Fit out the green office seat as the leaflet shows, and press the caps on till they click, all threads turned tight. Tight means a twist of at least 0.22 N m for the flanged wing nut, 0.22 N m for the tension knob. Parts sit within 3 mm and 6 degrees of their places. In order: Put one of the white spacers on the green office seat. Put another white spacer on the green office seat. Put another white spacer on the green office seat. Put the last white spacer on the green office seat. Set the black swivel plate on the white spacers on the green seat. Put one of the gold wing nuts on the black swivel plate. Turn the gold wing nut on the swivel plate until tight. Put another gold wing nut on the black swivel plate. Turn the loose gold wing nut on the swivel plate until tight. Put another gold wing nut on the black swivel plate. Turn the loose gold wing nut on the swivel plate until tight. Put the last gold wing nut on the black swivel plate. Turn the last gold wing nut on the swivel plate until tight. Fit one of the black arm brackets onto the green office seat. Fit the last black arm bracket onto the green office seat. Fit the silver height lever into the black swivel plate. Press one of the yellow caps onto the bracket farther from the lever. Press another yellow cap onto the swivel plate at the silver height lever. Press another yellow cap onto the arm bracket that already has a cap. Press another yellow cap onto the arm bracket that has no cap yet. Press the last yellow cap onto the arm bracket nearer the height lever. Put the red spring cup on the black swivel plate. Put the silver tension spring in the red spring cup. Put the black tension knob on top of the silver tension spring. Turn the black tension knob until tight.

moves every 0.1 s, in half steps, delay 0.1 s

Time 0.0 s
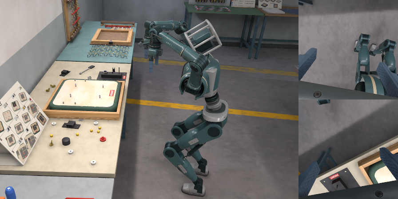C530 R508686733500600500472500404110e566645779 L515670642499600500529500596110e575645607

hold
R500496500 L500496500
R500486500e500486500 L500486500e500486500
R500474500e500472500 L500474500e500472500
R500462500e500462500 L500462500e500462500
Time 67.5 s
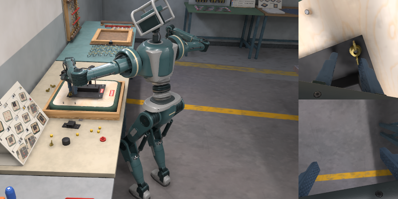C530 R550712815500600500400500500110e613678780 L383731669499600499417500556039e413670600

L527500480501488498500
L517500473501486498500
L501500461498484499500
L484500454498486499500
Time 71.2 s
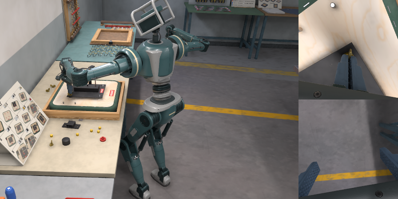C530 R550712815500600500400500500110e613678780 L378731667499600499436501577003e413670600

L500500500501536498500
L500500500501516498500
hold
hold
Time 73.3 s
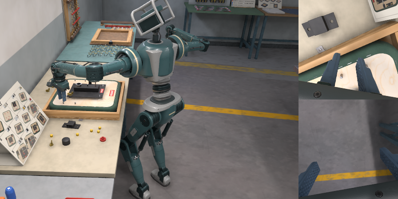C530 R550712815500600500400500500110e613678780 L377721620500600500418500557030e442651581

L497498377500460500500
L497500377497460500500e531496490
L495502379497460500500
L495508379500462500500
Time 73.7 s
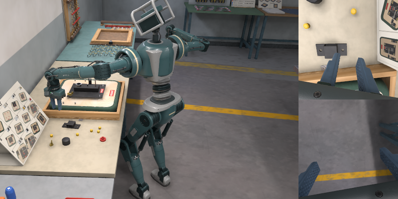C530 R550712815500600500400500500110e613678780 L376721593500600500405500530030e449650579

L498524383500464500500
L497546390499466502500
L497574414499470502500
L499598440497474500500
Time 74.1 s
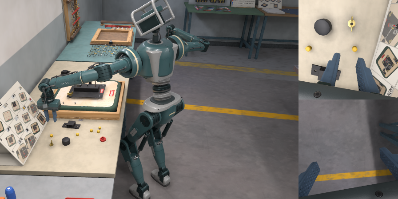C530 R550712815500600500400500500110e613678780 L376727571500600500400500507030e448652578

L498600464497480500500
L499588477499486502500
L500554490
L500520497500498500500
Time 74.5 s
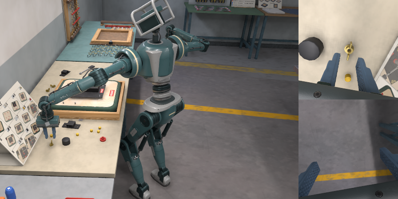C530 R549712815500600500400500500110e613678780 L376747562500600500400500491030e442659580

hold
L500500500
hold
L500512500
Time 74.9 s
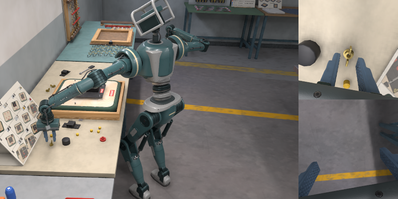C530 R550712815500600500400500500110e613678780 L376749561500600500400500490030e441660580

L499526502
L496530502
L497524500498500499500
L500514500
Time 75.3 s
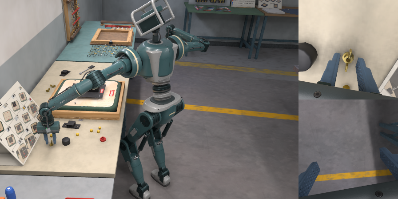C530 R549712815500600500400500500110e613678780 L375754562500600500400500490030e439662581

hold
hold
L500500500500500500479
hold
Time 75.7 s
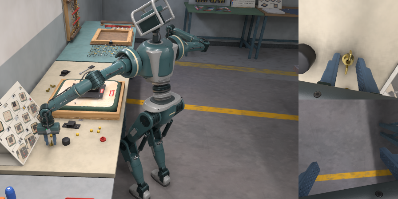C530 R550712815500600500400500500110e613678780 L375755562500600499400500490025e438663581

hold
hold
hold
hold
L503472507500504500500
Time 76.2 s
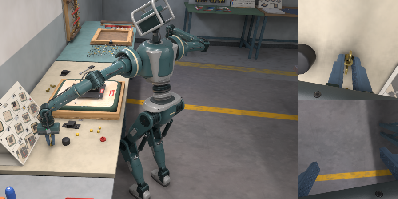C530 R550712815500600500400500500110e613678780 L375755562501600499400500490015e438663581

L504440515500508500500
L507408522500514500500
L506388526502520501500
L506378529502526501500
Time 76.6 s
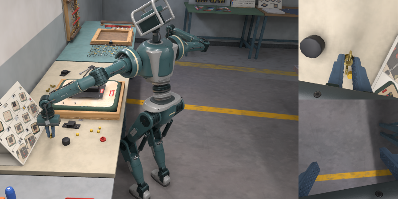C530 R550712815500600500400500500110e613678780 L376741565500600499400500498015e443657579

L508376533501530498500
L512382545501534498500e537468497
L516392560501536498500
L522414582500538500500
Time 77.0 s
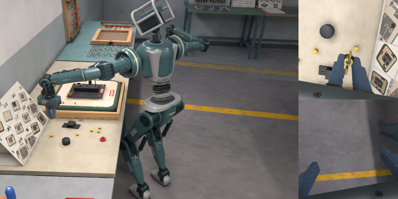C530 R549712815500600500400500500110e613678780 L379712575499600499403500524015e454647578

L530438602501540498500
L534464615501540498500
L536486622503542500500
L537498624503544500500
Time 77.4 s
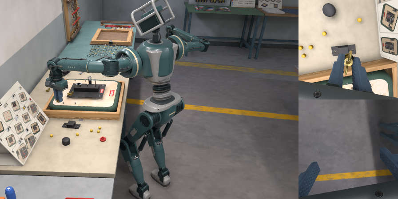C530 R550712815500600500400500500110e613678780 L386703598499600499414500551015e459643578

L535502626503544500500e486510500
L537504627501546498500
L537504627501546498500
L537504627502546497500
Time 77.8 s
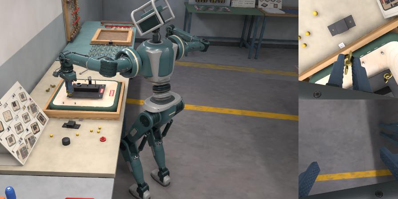C530 R550712815500600500400500500110e613678780 L392703621498600499433500574015e456644578

L535502626504546498500
L537502624503544500500e417534524
L538502623501544498500e398550536
L539502624501544498500e384566552
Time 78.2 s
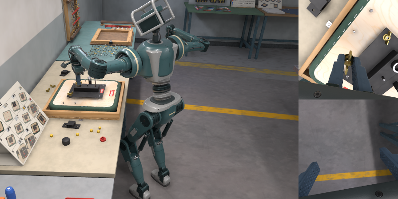C530 R550712815500600500400500500110e613678780 L400703648498600500461499592015e442648582

L541502622501542498500
L545502620500540500500
L550504616500538500500e384612628
L555508615500536500500e406584642
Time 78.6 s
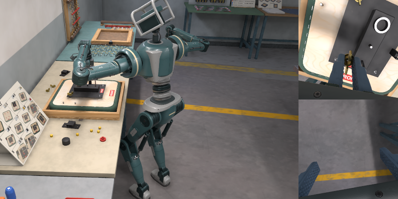C530 R550712815500600500400500500110e613678780 L409703674498600500490500600015e415666598

L556518611500534500500e431542638
L552546596500532500500e457512602
L541576576503528500500e478506565
L527588549503522500500
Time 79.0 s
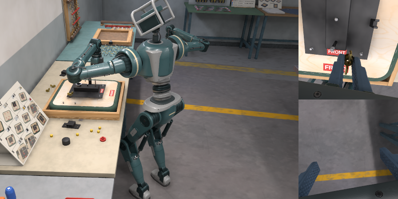C530 R550712815500600500400500500110e613678780 L420710696497600500515501599015e400678626

L516586526501516498500
L510568514501512498500
L504546508
L502522504
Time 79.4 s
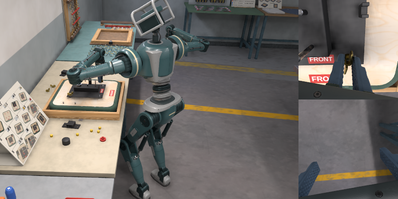C530 R550712815500600500400500500110e613678780 L424727702498600501526500597015e399684632

hold
L501502498
hold
L500500500
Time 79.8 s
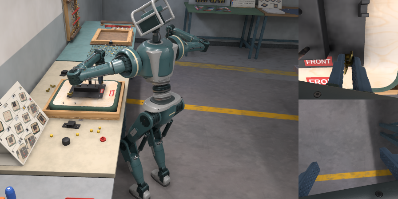C530 R550712815500600500400500500110e613678780 L424728702498600501526500597015e399684632

hold
L505502506
L518510516
L520514517500502500500
L510516510
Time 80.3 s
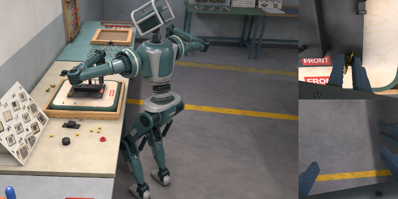C530 R550712815500600500400500500110e613678780 L426729704498600501526500597015e399686634

L503514502
L500512500
L500510500500524500500
L498506499500568500500
